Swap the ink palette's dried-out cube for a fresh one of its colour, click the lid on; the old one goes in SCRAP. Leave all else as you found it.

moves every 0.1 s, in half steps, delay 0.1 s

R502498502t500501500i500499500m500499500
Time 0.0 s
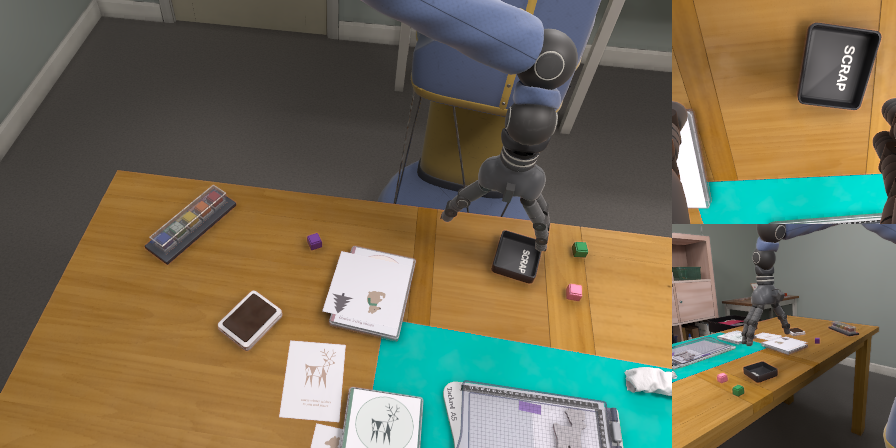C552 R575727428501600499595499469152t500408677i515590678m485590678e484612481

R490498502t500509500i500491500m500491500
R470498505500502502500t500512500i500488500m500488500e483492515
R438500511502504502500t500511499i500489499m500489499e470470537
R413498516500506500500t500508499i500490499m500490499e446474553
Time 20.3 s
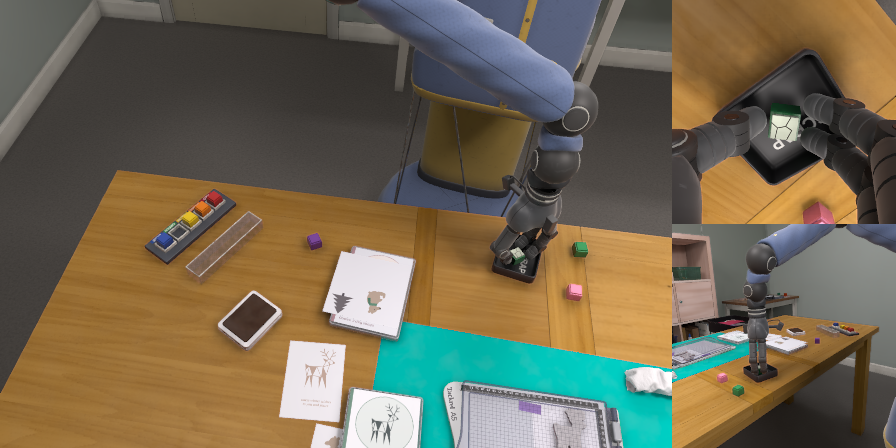C552 R592752431500600500587500549029t500474677i515525678m485525679e502618470

R502474500e498484508
R506452502500502500500e499476514
R514432503500506500500e505468518
R530434505500514500500e517470513
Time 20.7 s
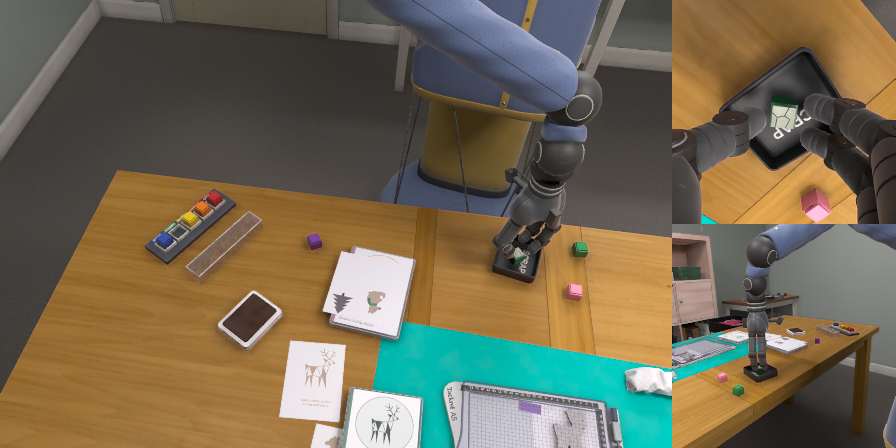C552 R592745431500600500588500548029t500474677i515525678m485525679e502615472

R552462508500524500500e534490494
R567488513500532500500e545510480
R571498513500534500500e549516476
R569498513500534500500
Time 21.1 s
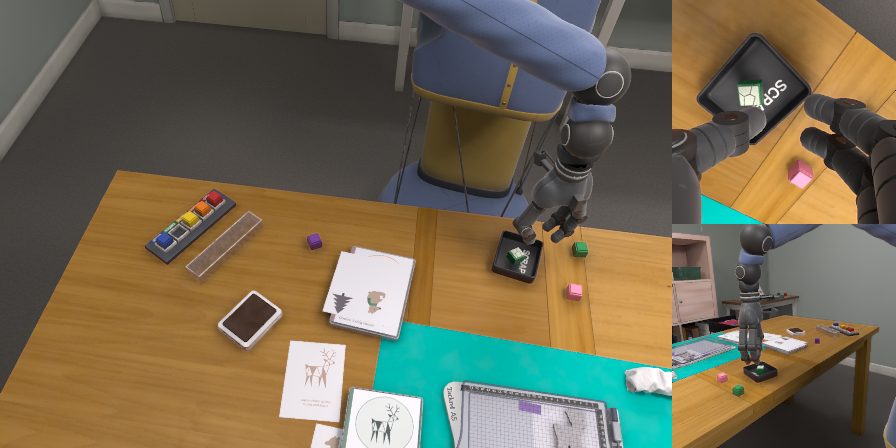C552 R603738433500600500595500531029t500474677i515525678m485525679e508611472

R569498513500534500500
R569502513500532500500
R569508513500532500500
R561514511500528500500
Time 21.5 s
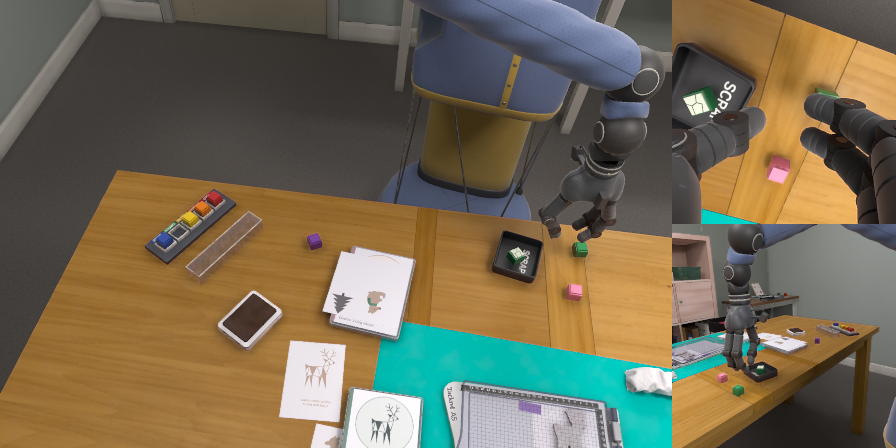C552 R619738435500600500600500504029t500474677i515525678m485525679e521616466

R545518510500520500500e535520484
R526514507500512500500
R512506503
hold
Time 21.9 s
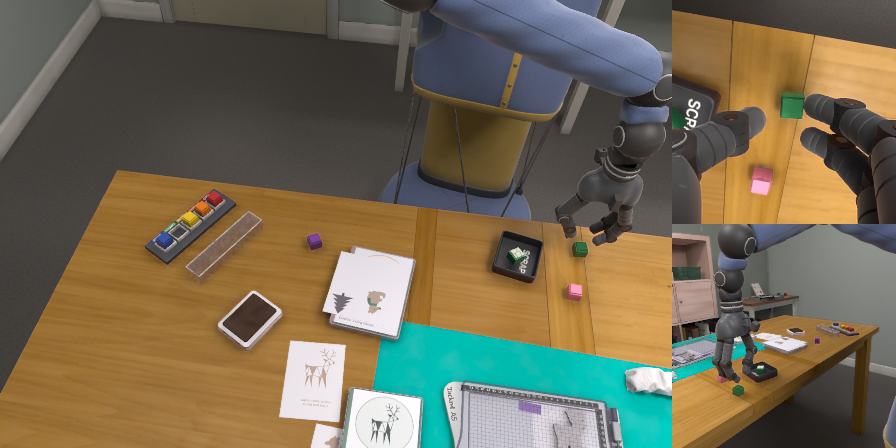C552 R625742436499600501600501494029t500474677i515525678m485525679e527618464

hold
hold
hold
R500500502
hold
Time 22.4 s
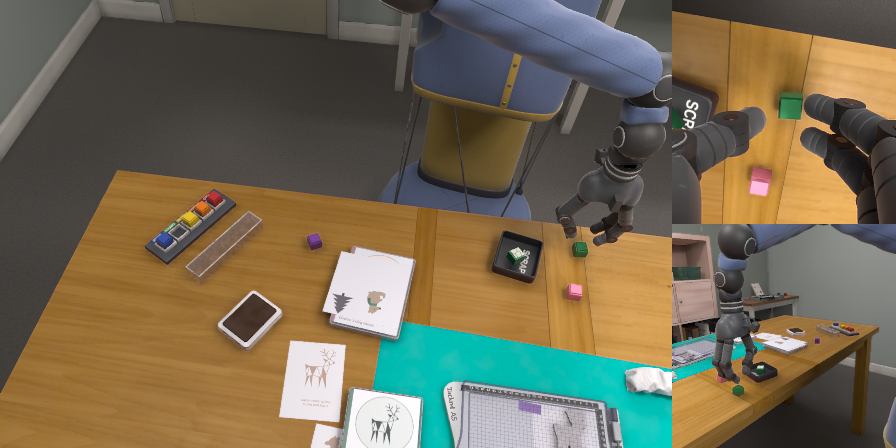C552 R625742436500600500600500494029t500474677i515525678m485525679e527618464

hold
hold
R508508498500502500500t500496500i500504500m500504500
R514520493
R512532495
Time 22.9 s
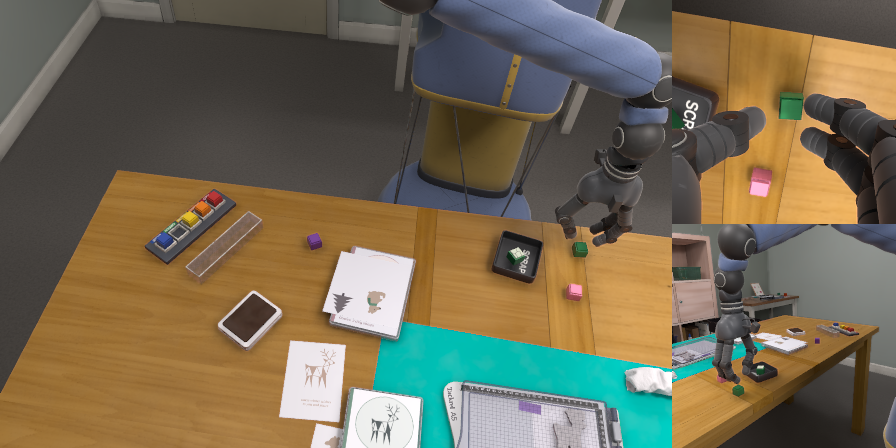C552 R626743436500600501600500493033t500472677i515527678m485527679e528620463

R506536500
R502534502498500500500
R500528502
R502516502
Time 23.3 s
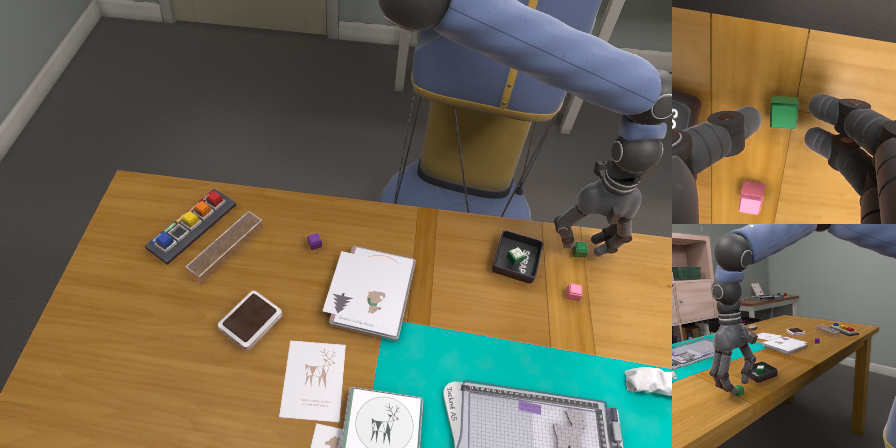C552 R627750435500600500600500493037t500470677i515529678m485529679e529624461

hold
hold
hold
Rt500506500i500494500m500494500
R500498502
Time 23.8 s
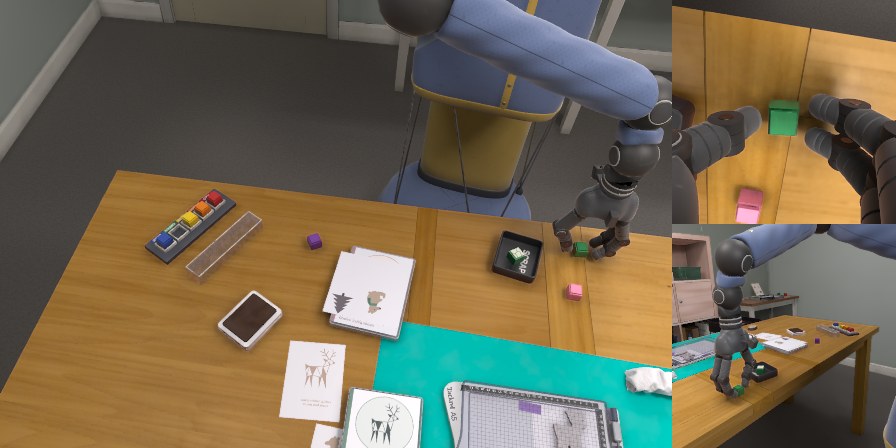C552 R627752435500600500600500493037t500470677i515529678m485529679e529626460

Rt500506500i500494500m500494500
Rt500506500i500494500m500494500
Rt500506500i500494500m500494500
Rt500503500i500494500m500494500
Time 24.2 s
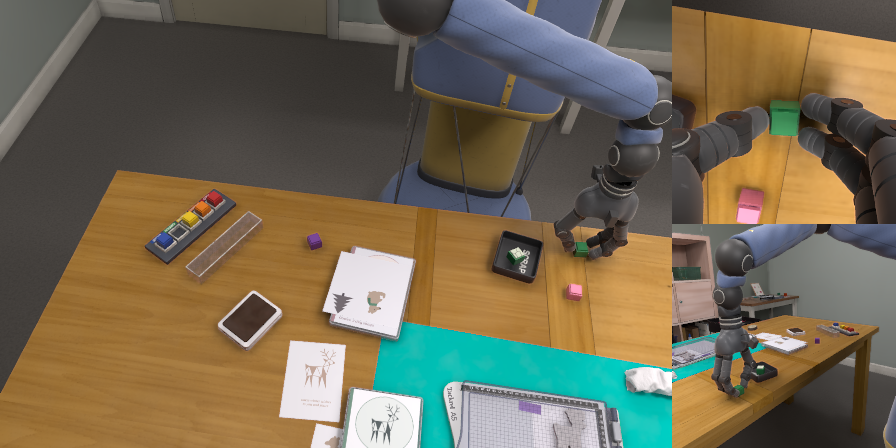C552 R627752435500600500600500493023t500477677i515523678m485523679e529626460

Rt500504498i500497498m500496498
Rt500510496i500493497m500493497
Rt500516493i500490495m500490495
Ri500489496m500489496
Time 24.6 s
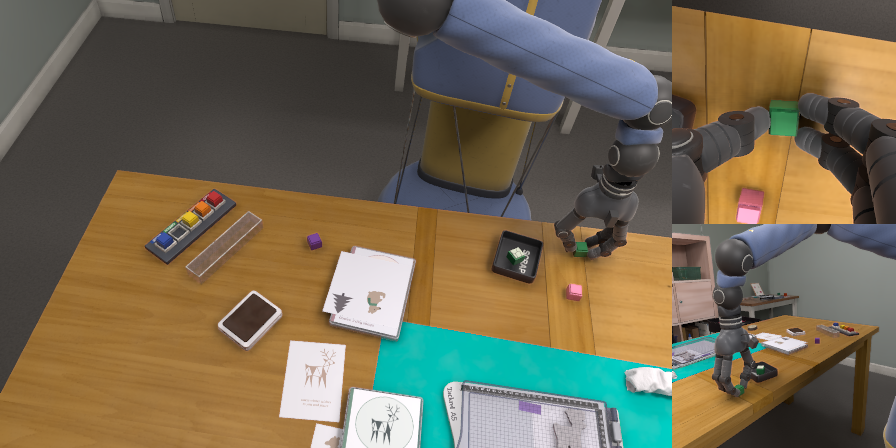C552 R627752435500600500600500493020t500478677i515520678m485520678e529626460

R502488502t500516494m500488496
R502468502e498480510
R492444500e489464519
R478422501500502500500e471454525
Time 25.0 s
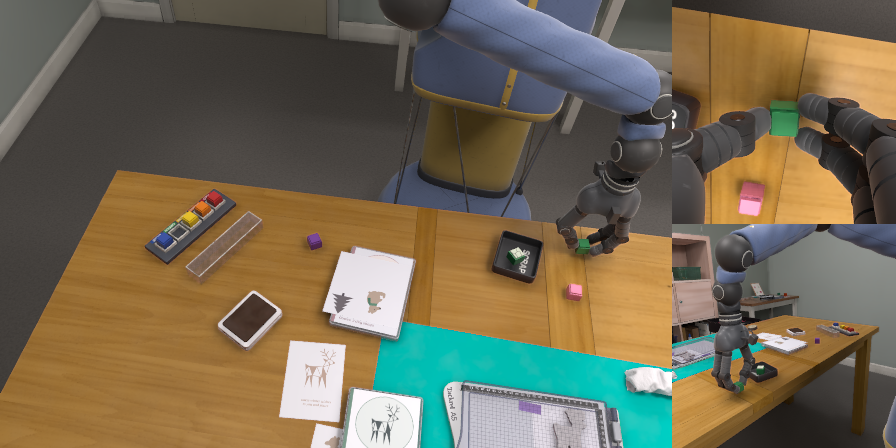C552 R627748435500600500600500493019t500479676i515520678m485520678e529624461

R450428502500504500500e445460527
R416460504500508500500e419478526
R392490505502510500500e401494525
R386500505502510500500
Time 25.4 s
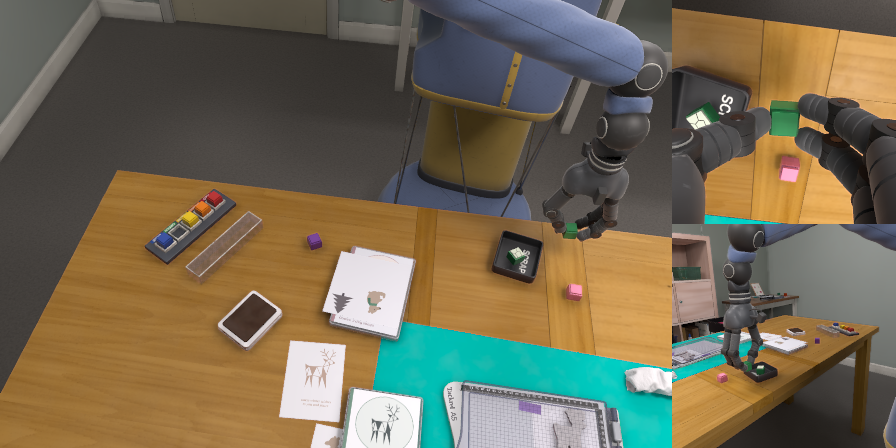C552 R614737436500600499599500489019t500479676i515520678m485520678e518615467

R386498507500508502500
R388498507500508502500e402502535
R390498507500510502500e404500541
R390498505502510502500e406502543
